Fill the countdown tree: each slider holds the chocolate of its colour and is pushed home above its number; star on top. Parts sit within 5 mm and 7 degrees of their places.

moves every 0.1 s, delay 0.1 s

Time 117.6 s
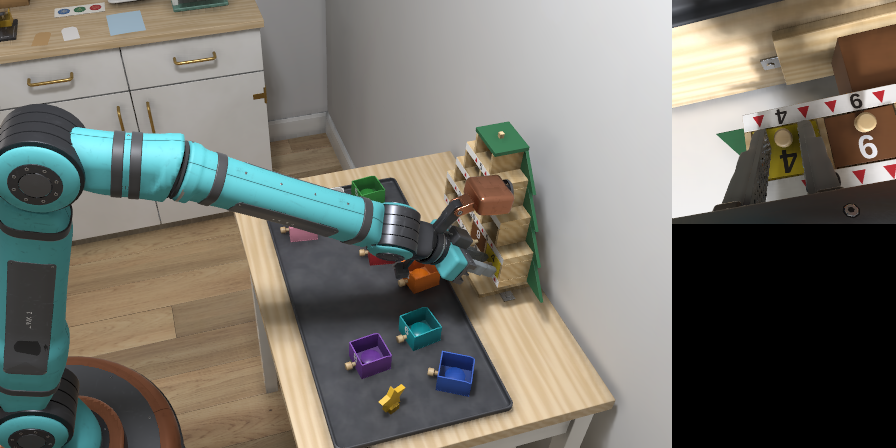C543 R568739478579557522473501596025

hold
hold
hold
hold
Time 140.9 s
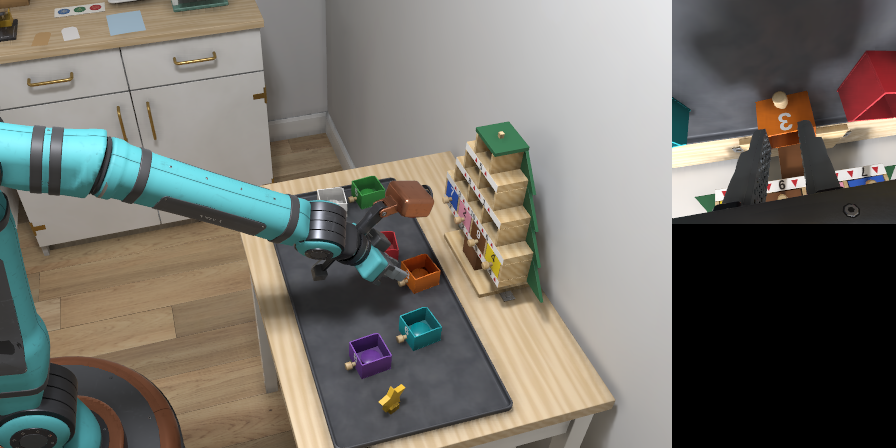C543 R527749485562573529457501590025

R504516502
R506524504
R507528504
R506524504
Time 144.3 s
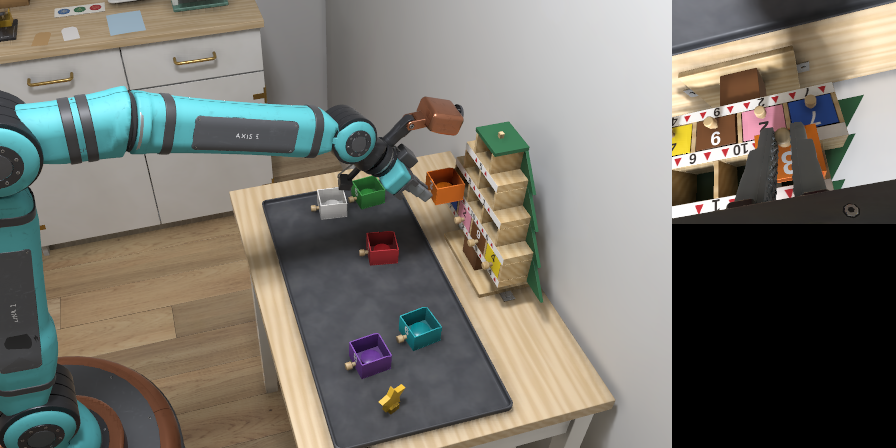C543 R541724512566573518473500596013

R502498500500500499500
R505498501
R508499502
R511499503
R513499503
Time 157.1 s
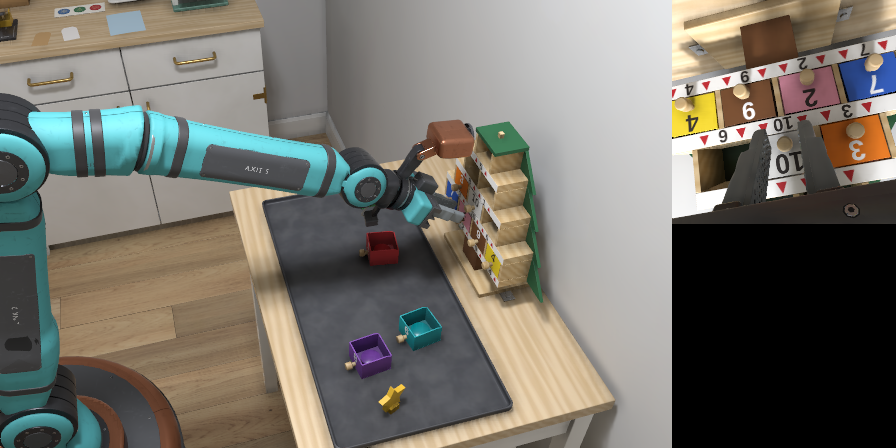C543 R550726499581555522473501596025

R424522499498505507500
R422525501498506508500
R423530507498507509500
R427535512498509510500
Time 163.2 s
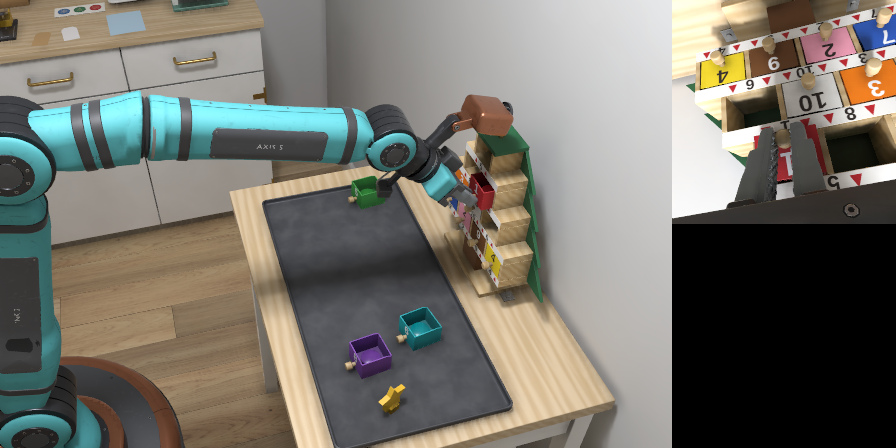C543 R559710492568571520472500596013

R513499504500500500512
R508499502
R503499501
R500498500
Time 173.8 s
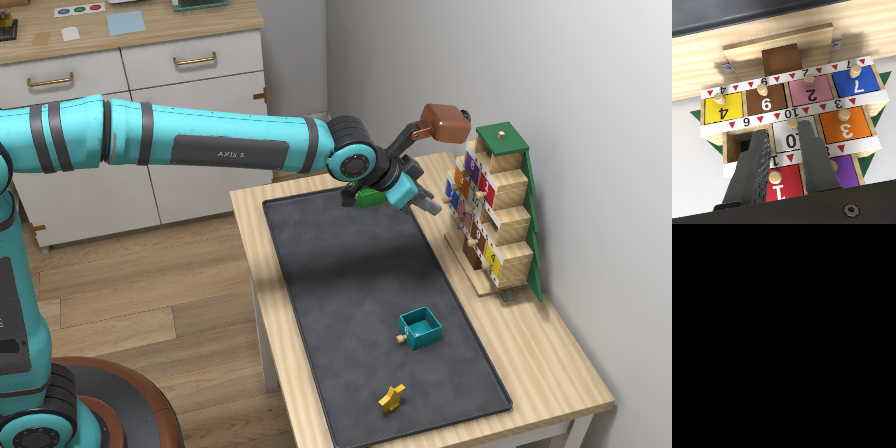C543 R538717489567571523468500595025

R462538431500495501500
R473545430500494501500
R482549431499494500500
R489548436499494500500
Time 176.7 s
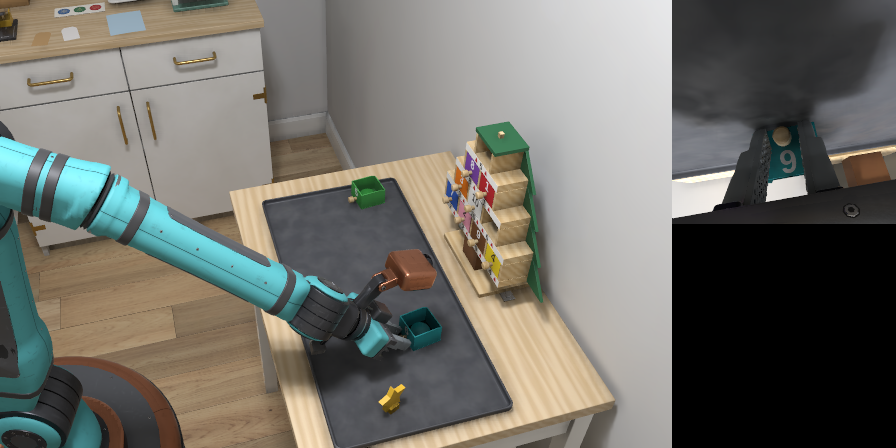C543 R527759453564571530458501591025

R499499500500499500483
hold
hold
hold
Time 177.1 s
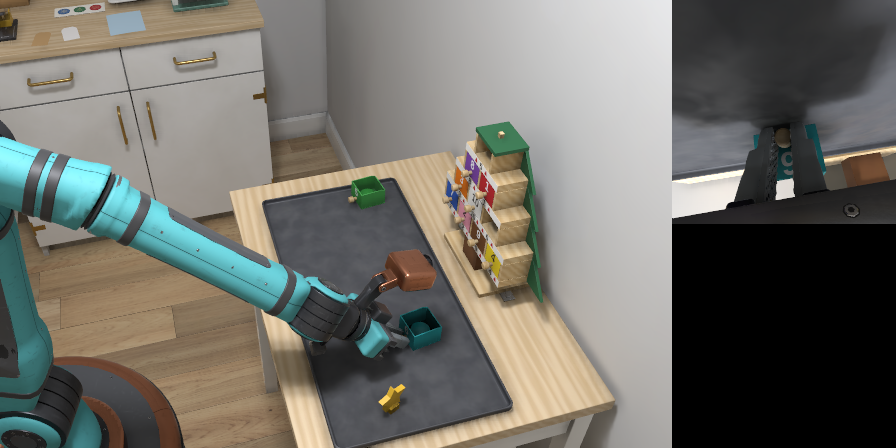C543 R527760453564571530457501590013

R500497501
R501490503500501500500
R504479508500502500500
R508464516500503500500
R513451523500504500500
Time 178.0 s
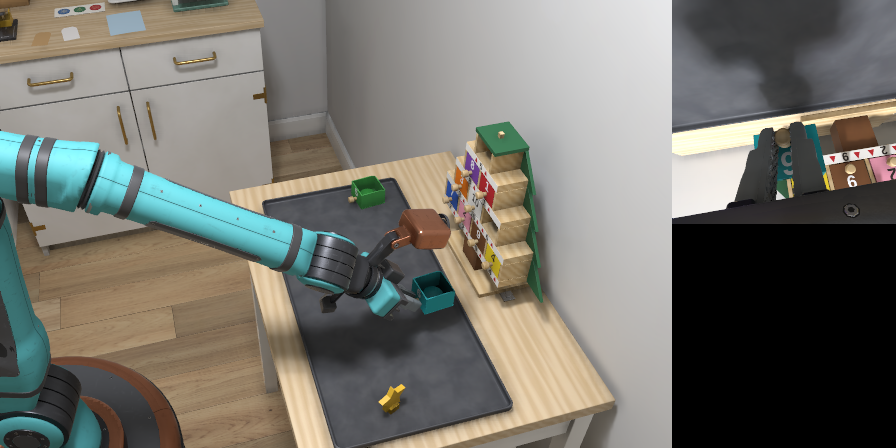C543 R534740464565571525463501593013

R531451547501508499500
R533457546501508499500
R533467538500506499500
R529478529500505499500
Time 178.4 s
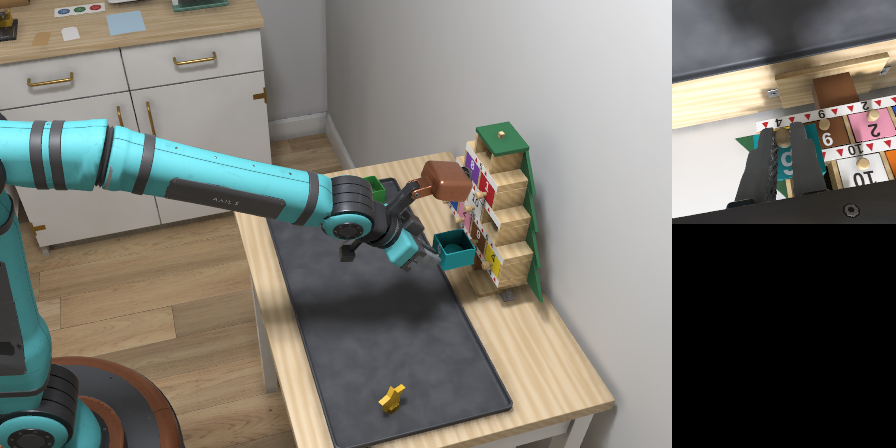C543 R544727477567571520471500596013

R521488517
hold
hold
hold
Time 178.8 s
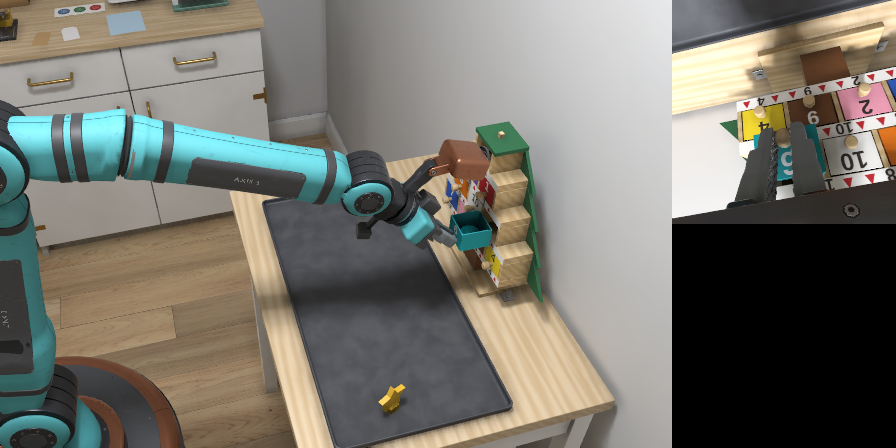C543 R549724481568571519473501596013

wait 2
R501498500500498500500
R503498501
R506498501500497500500
R509499502
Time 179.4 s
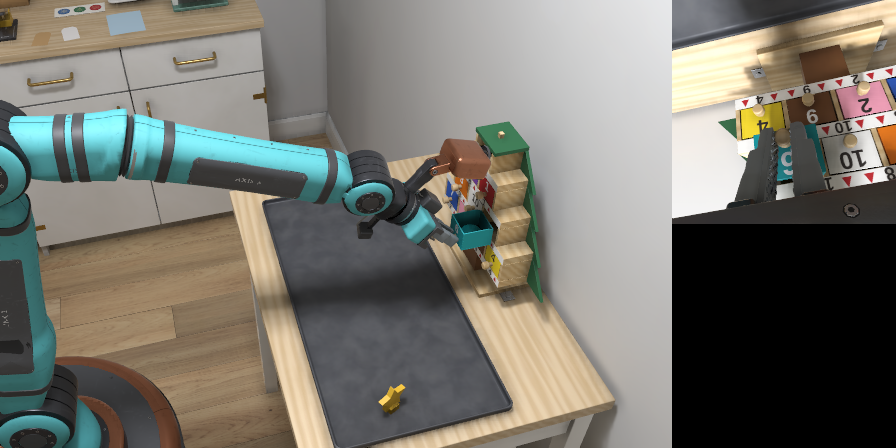C543 R550724481568571520472501596013

R511499503
R513499504
R514499504
R516499505
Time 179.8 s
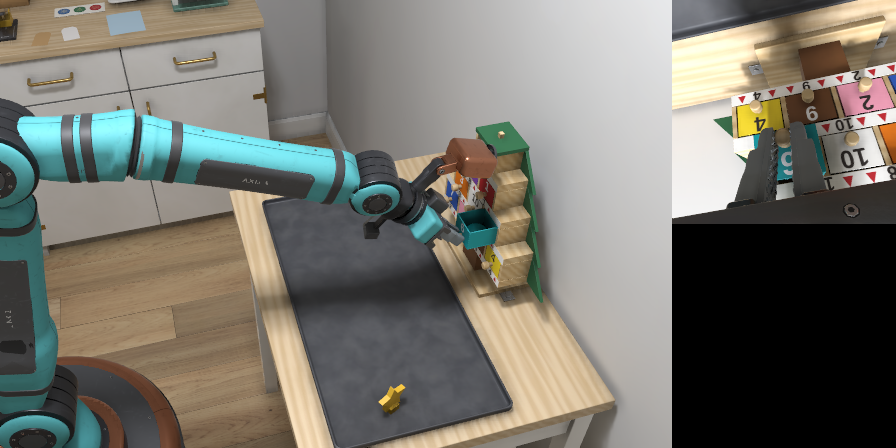C543 R553724482568571520471501596013

R517499505501500498500
R518499506501500496500
R518498506502500493500
R519498506503500490500
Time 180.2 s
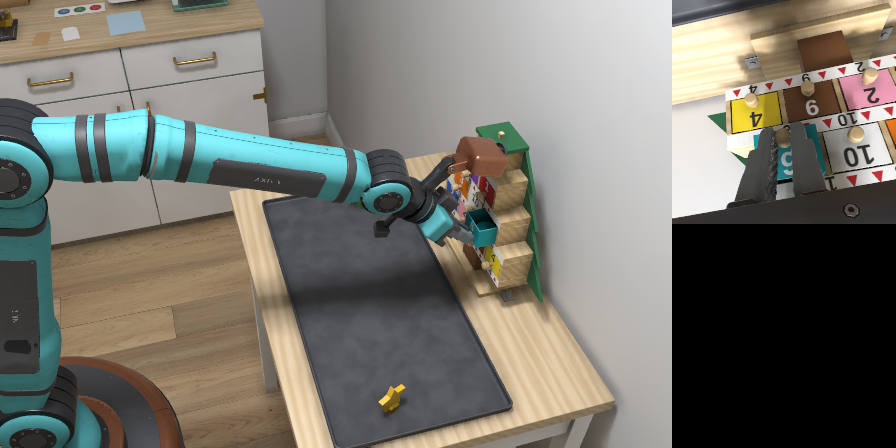C543 R558724483569570521471501596013

R518497506504500489500
R517497505504500489500
R515497504503500490500
R513497504502500492512
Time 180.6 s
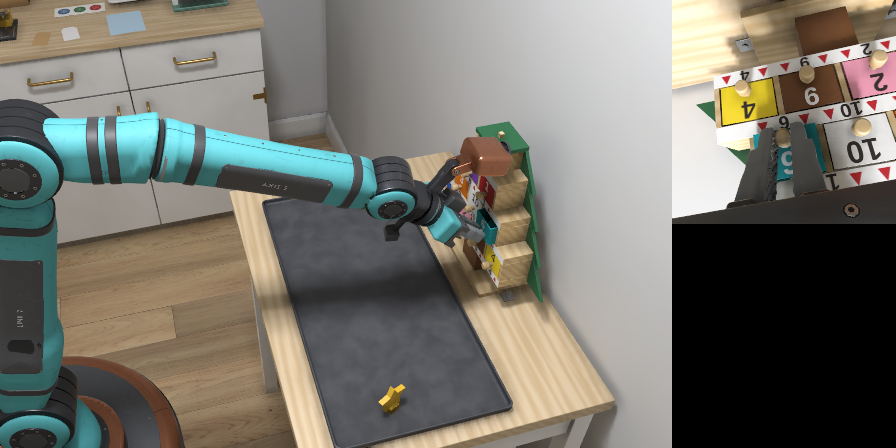C543 R563724485575562523471500596013

R507497502
R503498501501500496500
R500498500
hold
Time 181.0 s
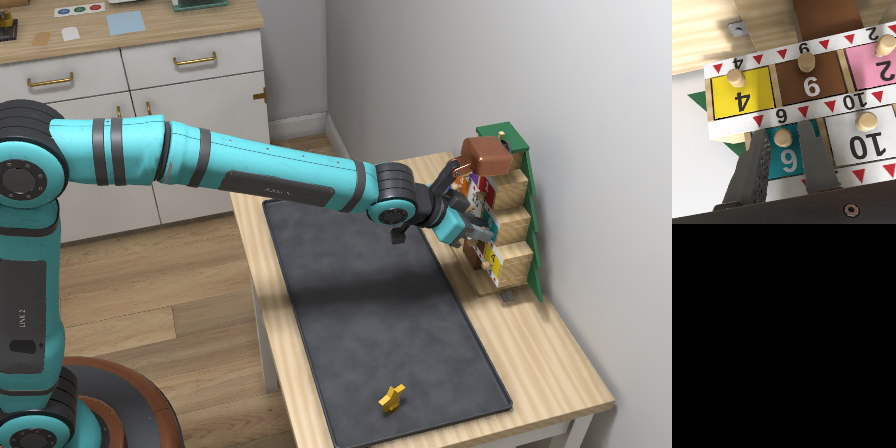C543 R565724486578558523471501596025

R499499500
hold
hold
hold
hold
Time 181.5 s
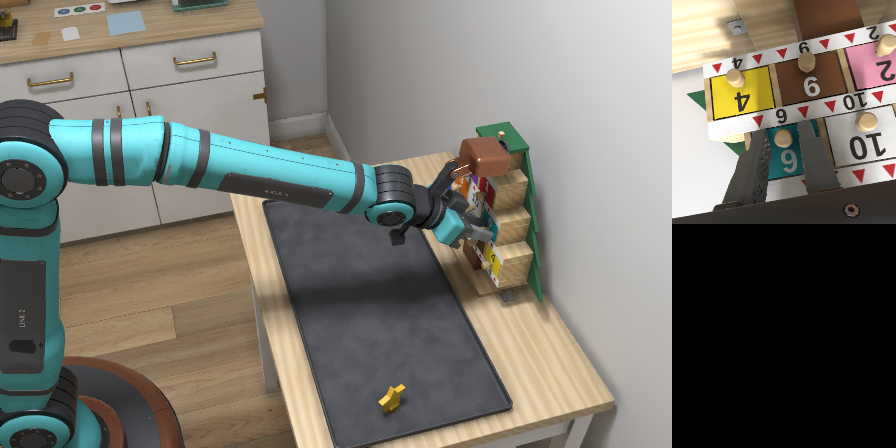C543 R565724486579557524471501596025

R494498498
R487498497
R481497497
R476493499
R470486507500500501500
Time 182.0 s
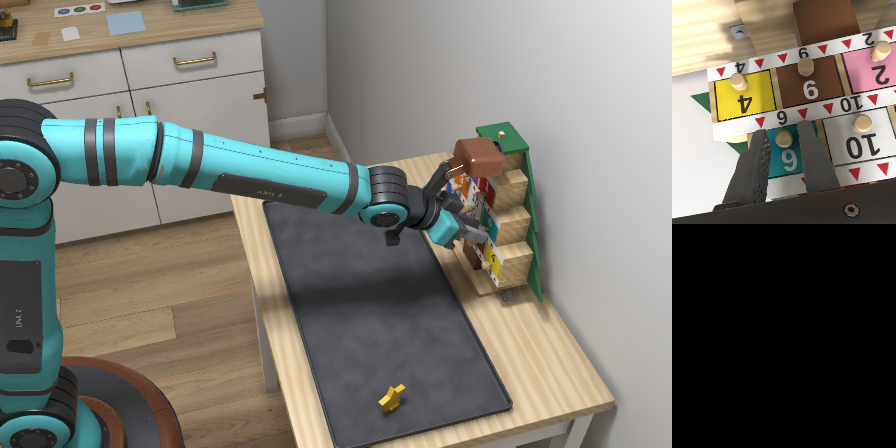C543 R561723485579557524471501596025

R464477516499499502500
R455464527499499503500
R447455535499498504500
R442450539499498504500
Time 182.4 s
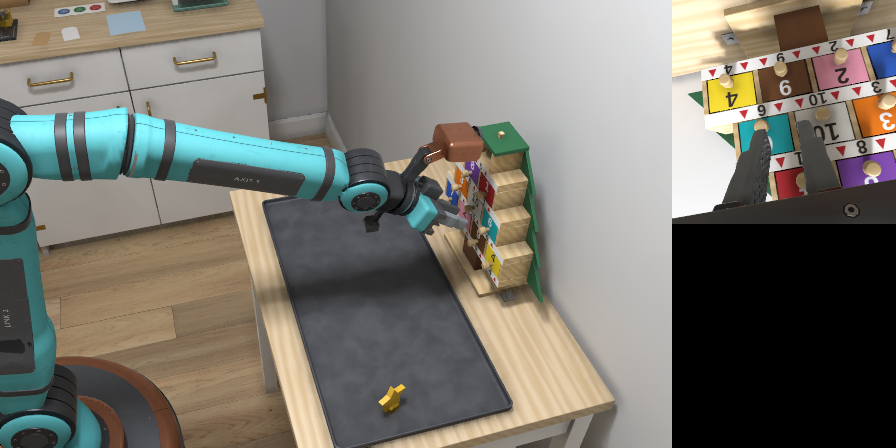C543 R550716491577559524470501595025

R439448541499498504500
R439448542499498504500
R439450543499498504500
R442458545499498504500
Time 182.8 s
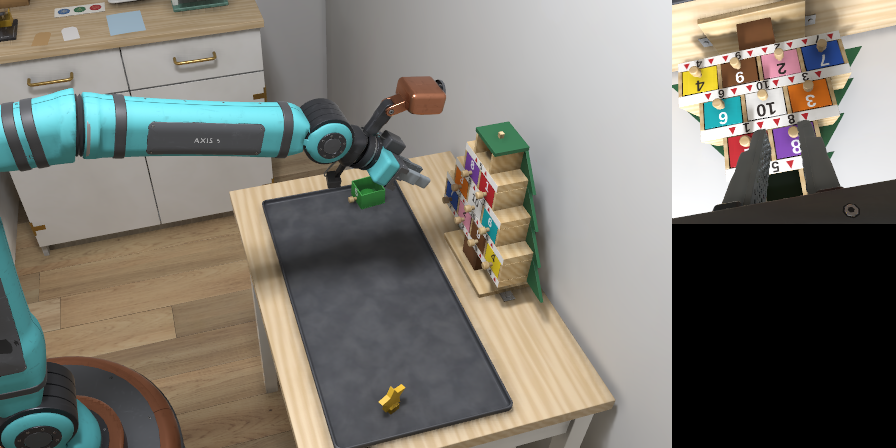C543 R532701504574562525468501595025

R445472548499498504500
R452495553499497504500
R458516559499497504500
R463534564499497505500
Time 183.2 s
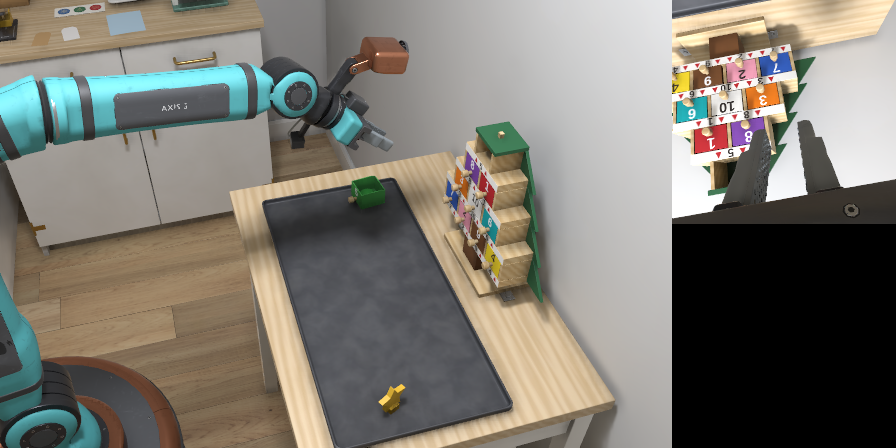C543 R518696519571565526466501594025

R466543566499497505500
R468546565498497505500
R470544561498497504500
R475537549499498504500
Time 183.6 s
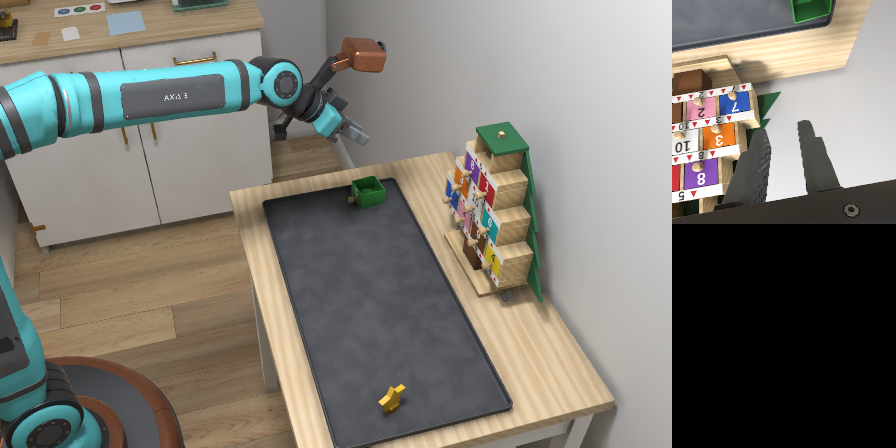C543 R508709538567569526463501593025

R482530536
R489529521500499502500
R494536510
R497552503
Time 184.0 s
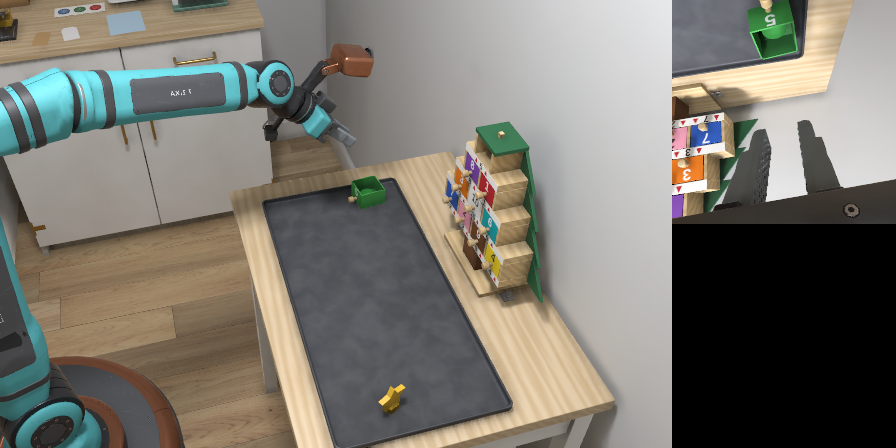C543 R504719547565571526462501593025

R499566500
R499573499
R499572499
R499557499
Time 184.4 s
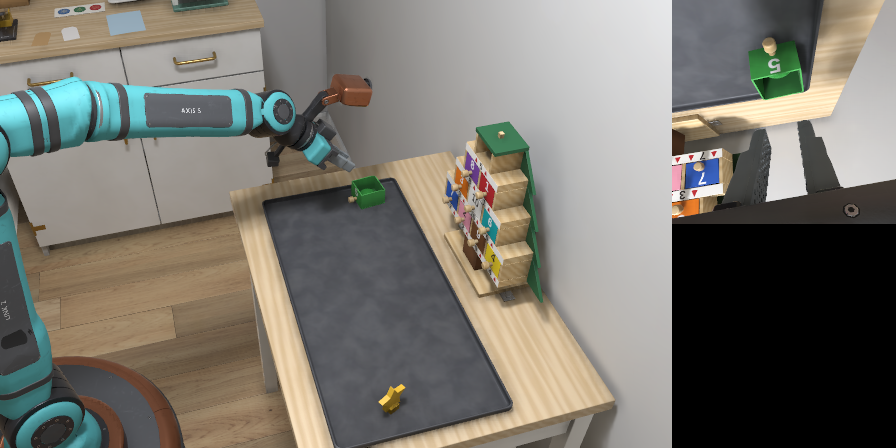C543 R504739548565571526462501593025

R498538499
R498520499
hold
hold
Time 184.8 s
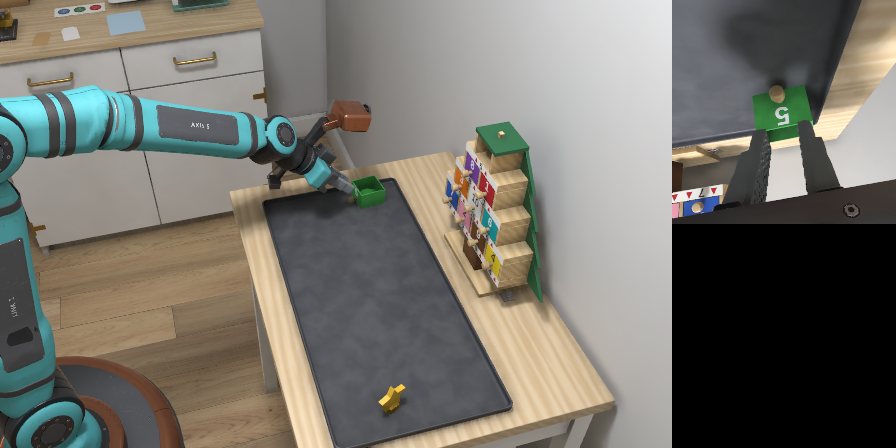C543 R504749548565571526462500593025

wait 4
R500498498
hold
hold
hold
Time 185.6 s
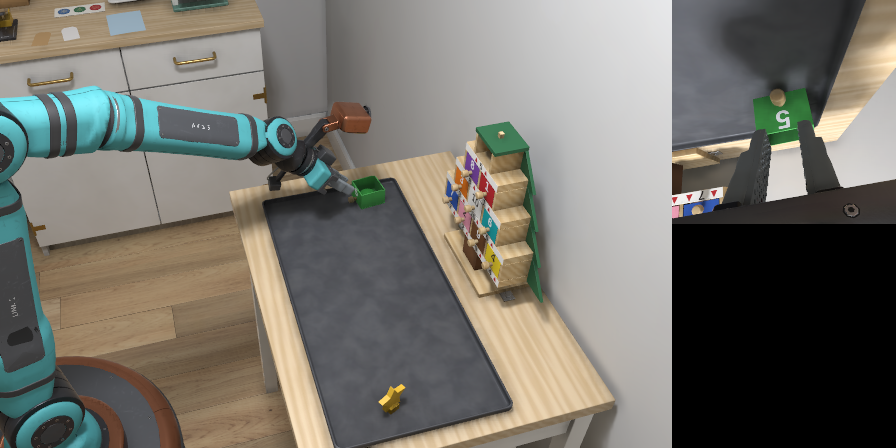C543 R504749547565571526462500593025

hold
R502508500
R504517501
R506527502
R507529502
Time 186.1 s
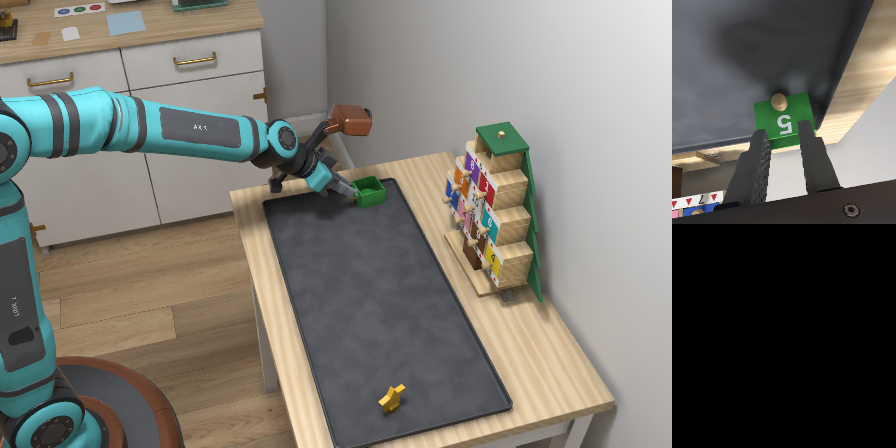C543 R505753548565571526462500593025

R506524502
R504516501
hold
R500504499
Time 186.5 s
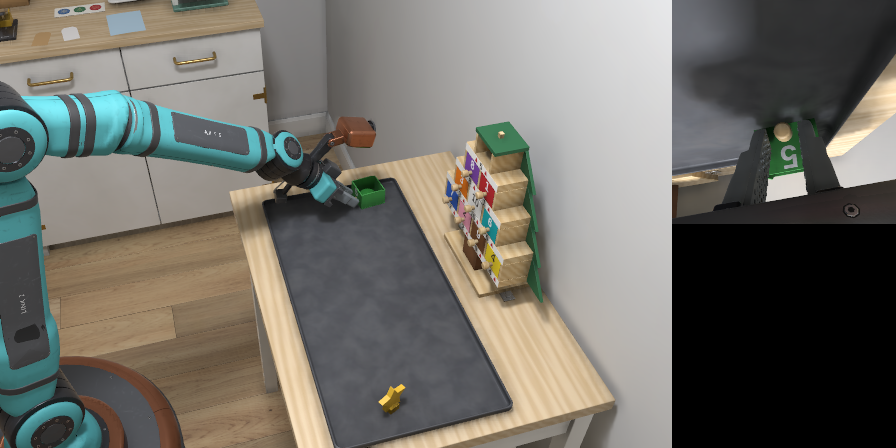C543 R507759548565571526462500593025

hold
R499500499500500500483
hold
hold
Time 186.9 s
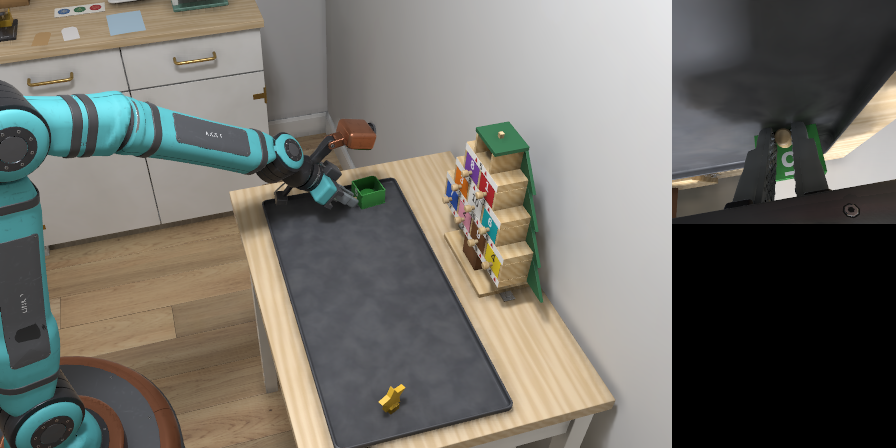C543 R507760548565571526462500593013

hold
R500497499
R501491497
R503482493501501500500
R507466486
R512451479501502499500
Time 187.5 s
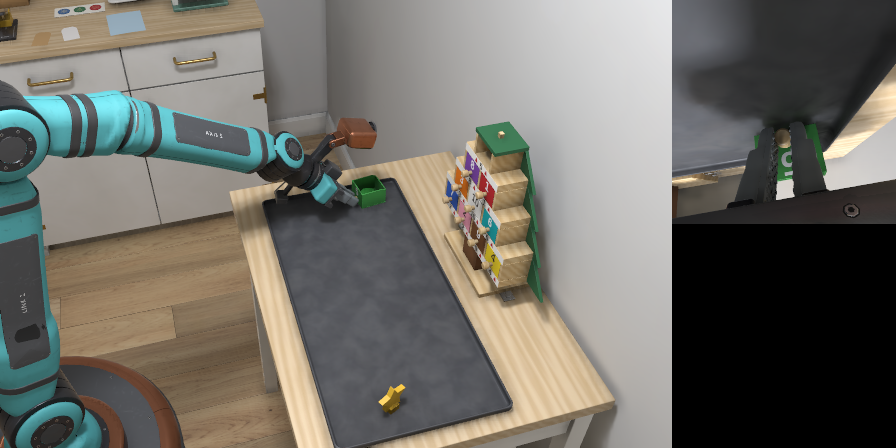C543 R507757548565571526462500593013

R517441472
R521437465500502499500
R524439459500502500500
R526441455500503500500
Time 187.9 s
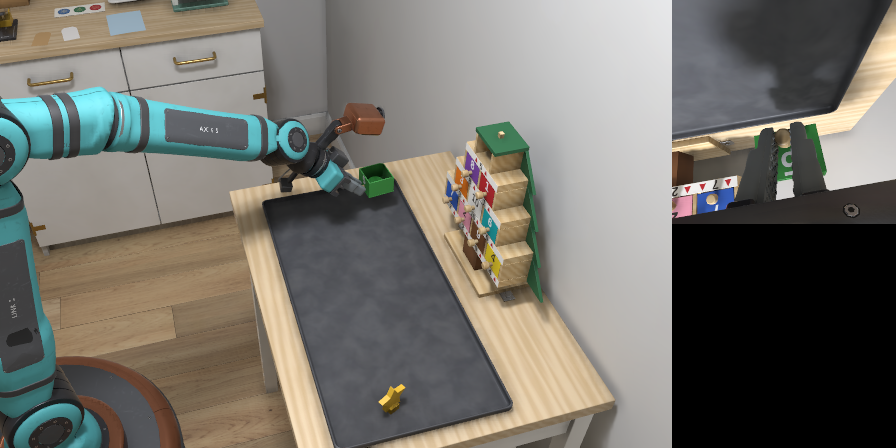C543 R512742540566571526464500593013

R528444452500503500500
R530446450500503499500
R531447449500503499500
R531448448500503499500
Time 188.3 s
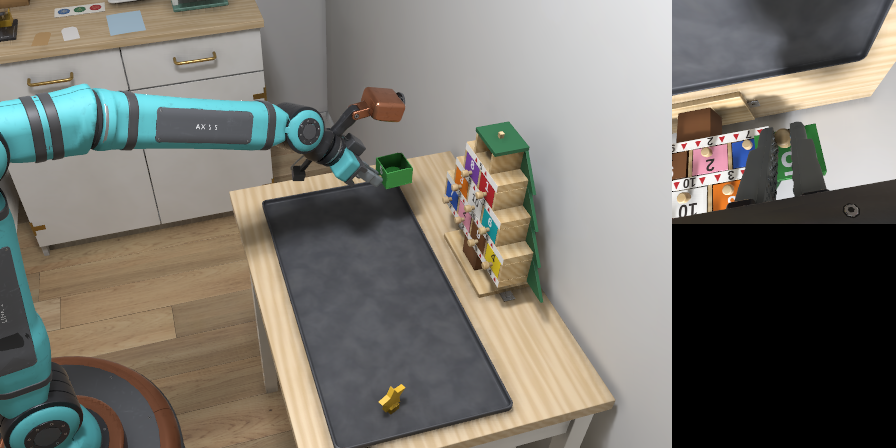C543 R521725526566571524466500594013

R531448448500503500500
R531448448500504500500
R531448449
R531450451499503499500
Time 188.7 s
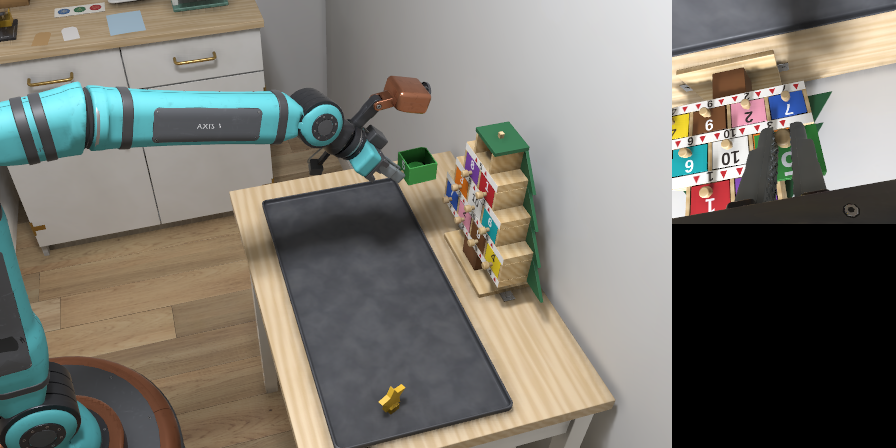C543 R530711511567571522469499595013

R532455456499503499500
R533461463
R531472475500502499500
R526482486
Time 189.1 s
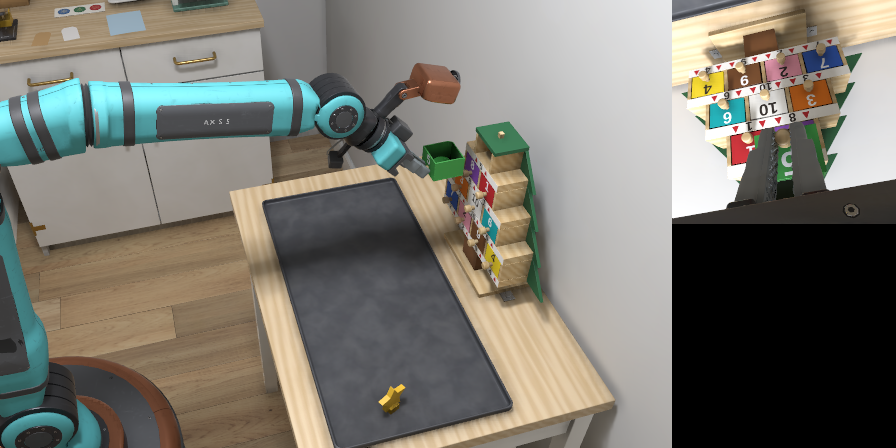C543 R539698498568571520472500596013

R517490494
hold
hold
hold
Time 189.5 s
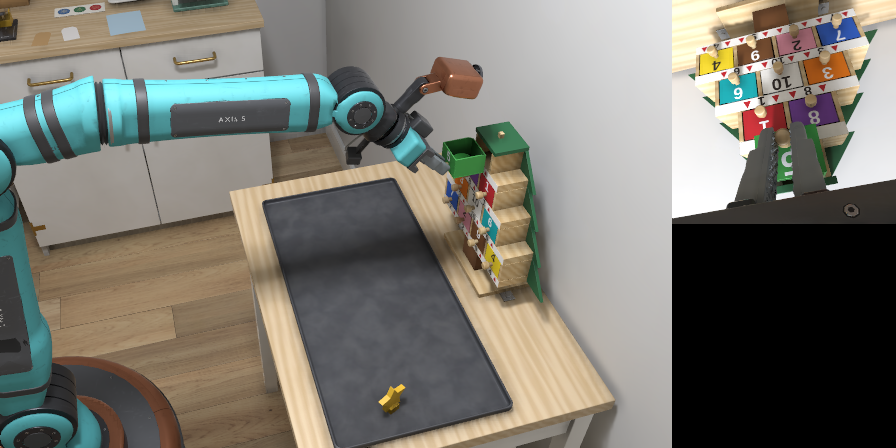C543 R545695496568571519473500596013

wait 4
R499499500
hold
hold
R501499501500501501500
R503499502
R506499503
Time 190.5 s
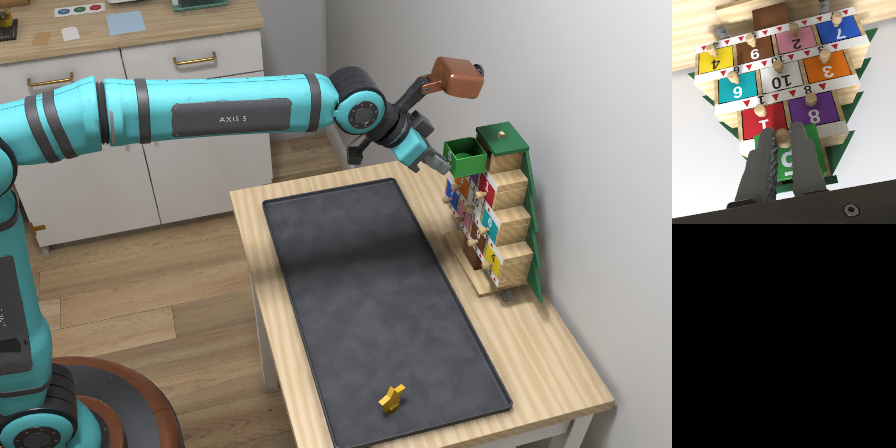C543 R545695496568571519473500596013

R509499503
R512498504
R515498504
R518499506
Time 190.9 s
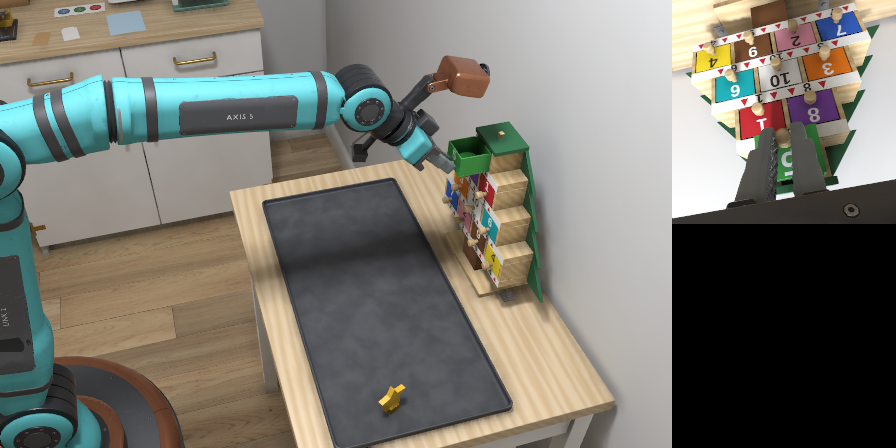C543 R548695497568571519474500596013

R521500506
R522499507
R523499507
R522499506
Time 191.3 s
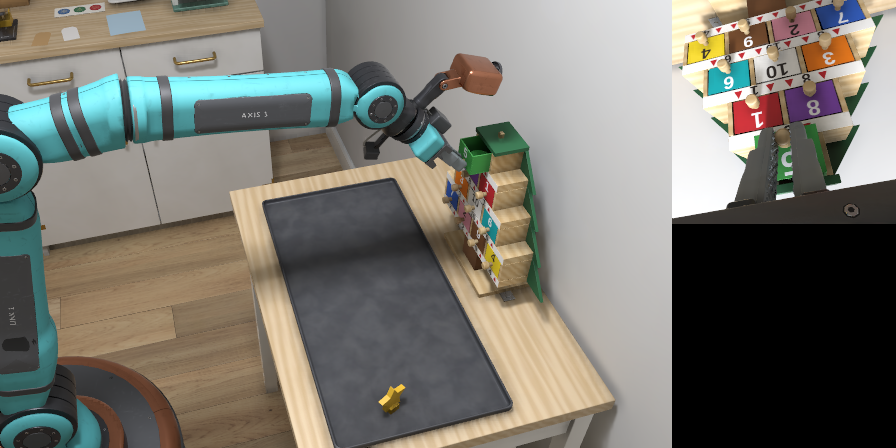C543 R554695499567571518474500596013

R520499506
R517499505
R514499504500500499512
R508499502
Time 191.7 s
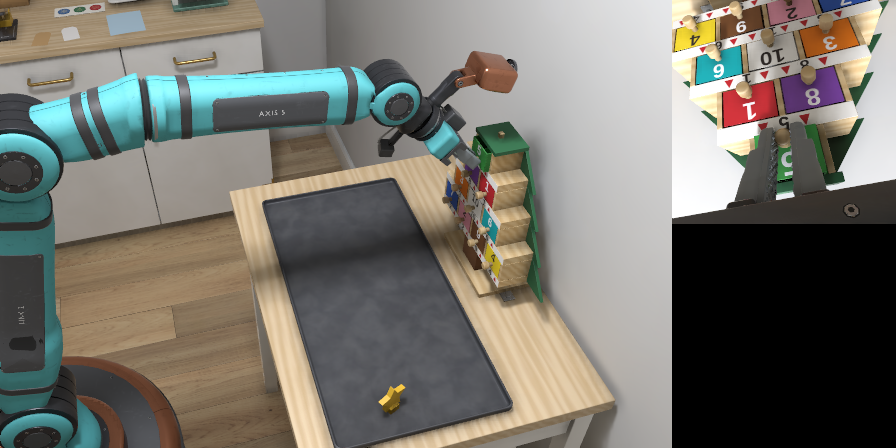C543 R560695501567572518474500596013

R503499501
hold
hold
hold
hold
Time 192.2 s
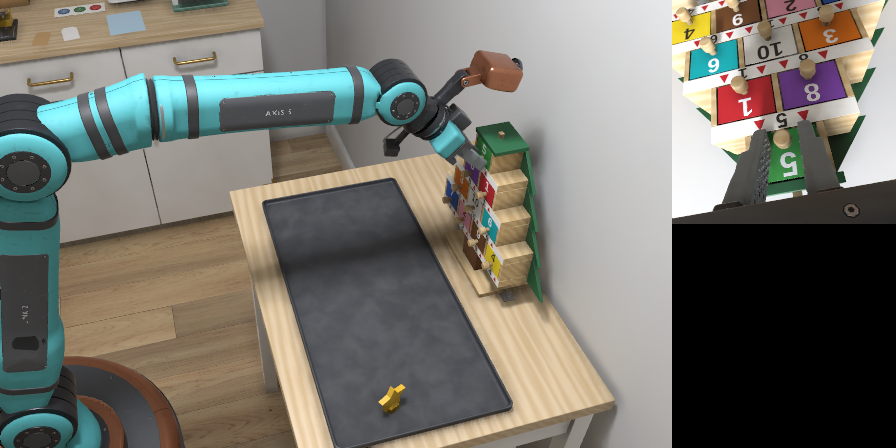C543 R561695501568571518474500596025

R492499497
R484500492500501500500
R470503482500504500500
R459507470500508500500
R450514456500514501500
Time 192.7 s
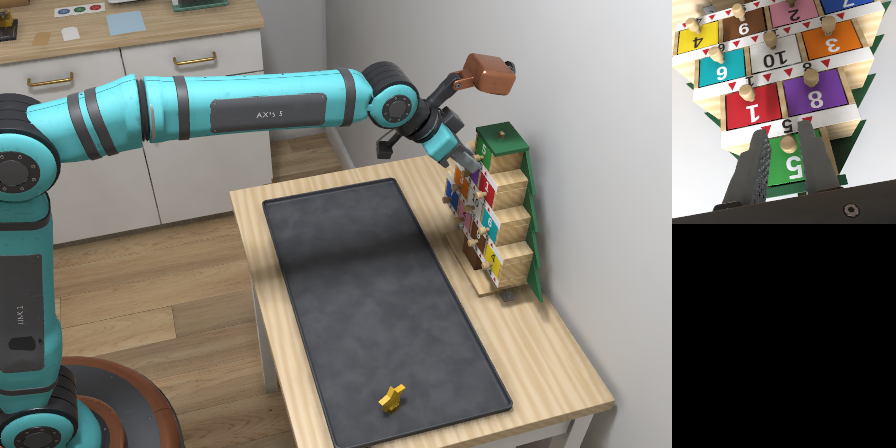C543 R555696497568571517476500597025

R444519446500518501537
R441523439500521501500
R439524435499522501500
R439525434499522501500
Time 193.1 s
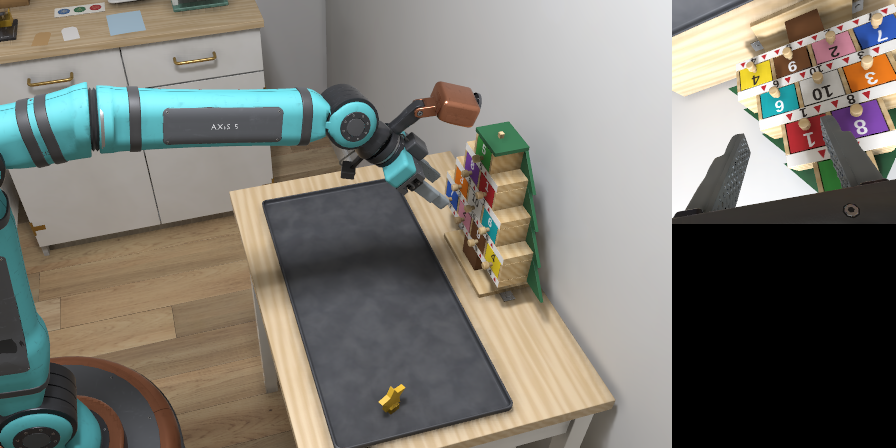C543 R538702481570571504495500600062

R439525433499522502500
R440526433500523502500
R443528432500524502500
R455532432500526501500
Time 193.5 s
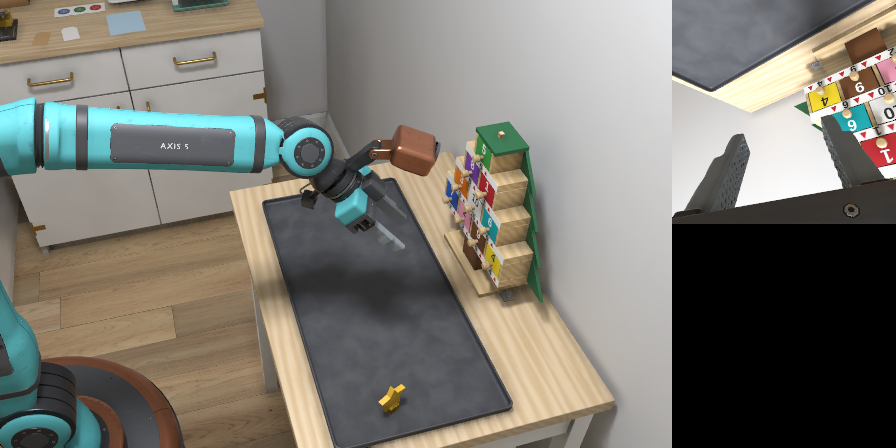C543 R521710462568572488517499598062

R469538431500528502500
R487545430500531502500
R502550430500533502500
R511553429500534502500
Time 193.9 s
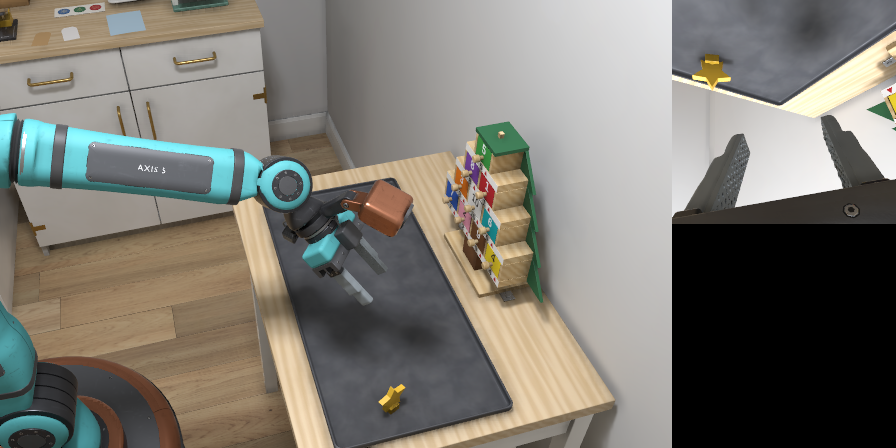C543 R514722442561574470545499589062

R516555431499534502500
R515554439499530501500
R512552450499525501500
R508544466500517501500
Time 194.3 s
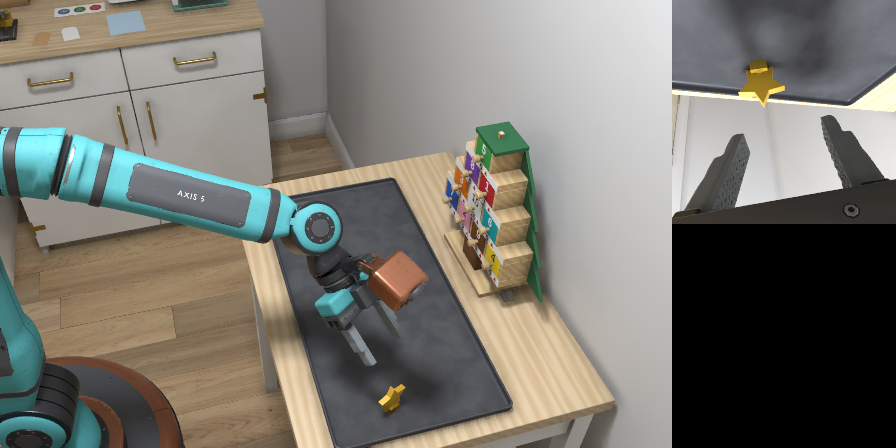C543 R518738423548575453570500571062

R504534480
R502521491
R500511497499502500500
hold
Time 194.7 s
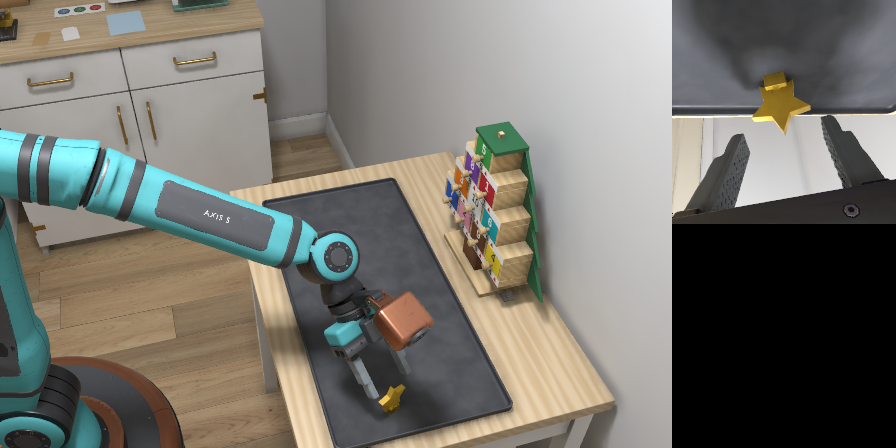C543 R520747418543575450576500565062

hold
hold
hold
R501504498
R502509497
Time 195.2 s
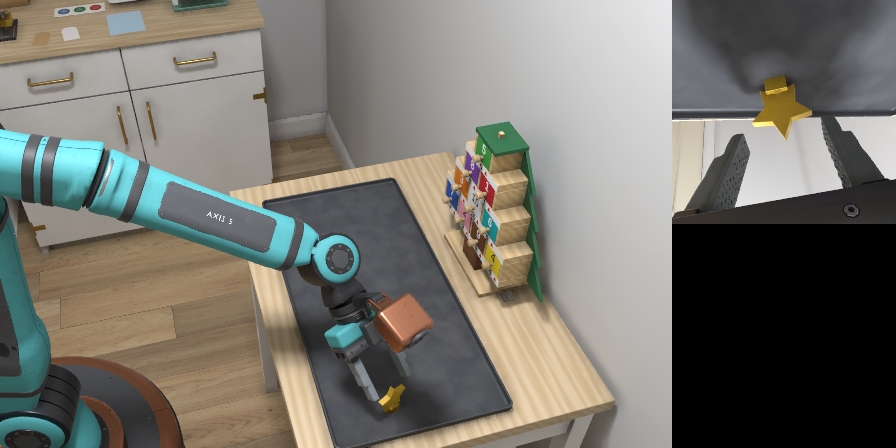C543 R520748418543575449576500565062

R504515495
R504517495
R503514496
R502509497
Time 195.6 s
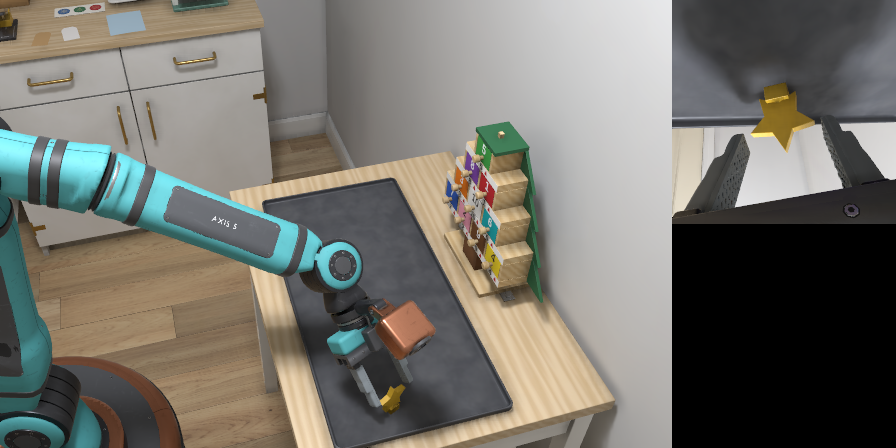C543 R521752417543575449576501565062

hold
R500501499
hold
R499499500500500499480
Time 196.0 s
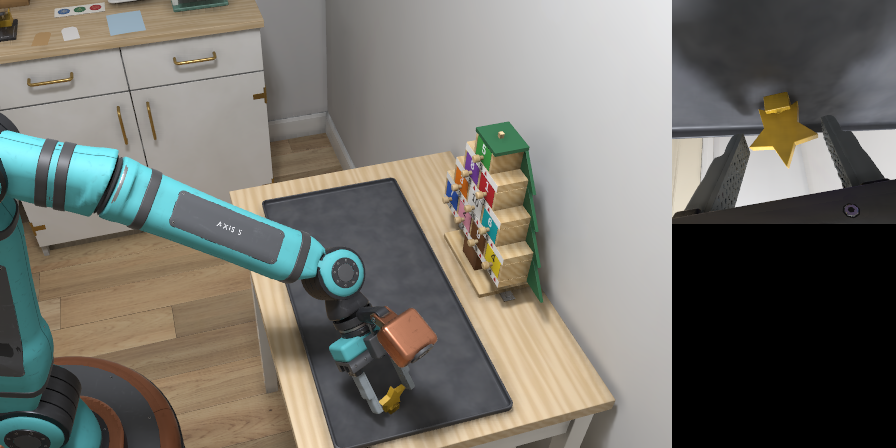C543 R521754417543575449576501565062

hold
hold
hold
R500498501
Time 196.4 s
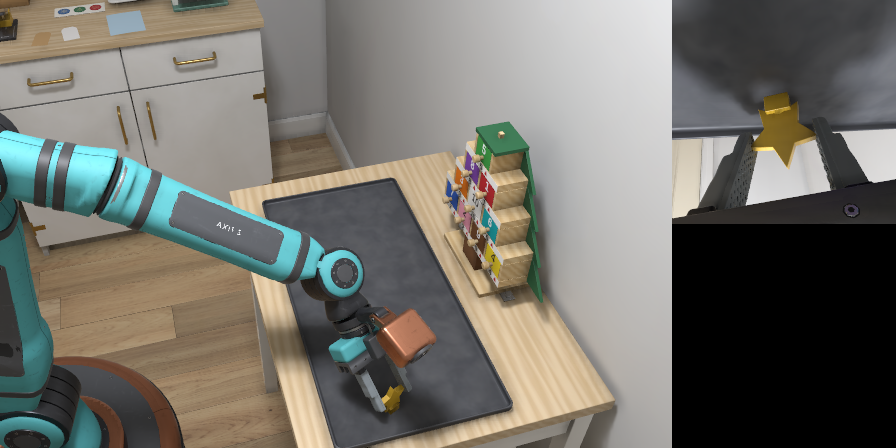C543 R521754417543574449576500564048

R501491503500499500500
R503481507500498500500
R508464515500495500500
R513449524500491500500
R518441534500487500500
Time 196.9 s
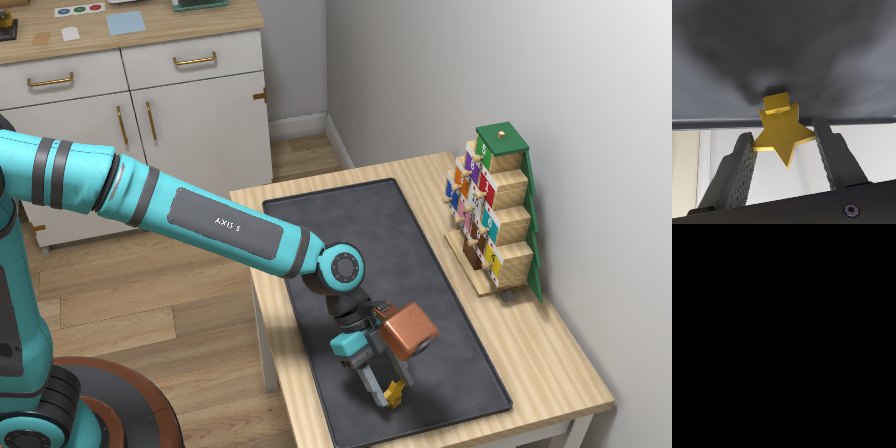C543 R523749419544574450575500566048

R522438542500484500500
R526440548500482500500
R528443552500480500500
R530445555501479499500
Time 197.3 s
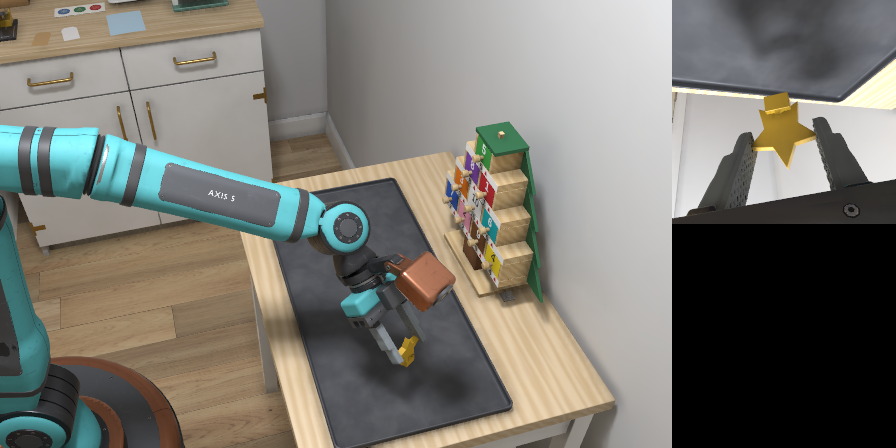C543 R529731431551575457564501577048

R531447557501478499500
R531447557501478499500
R532448558501478499500
R532448557500478499500
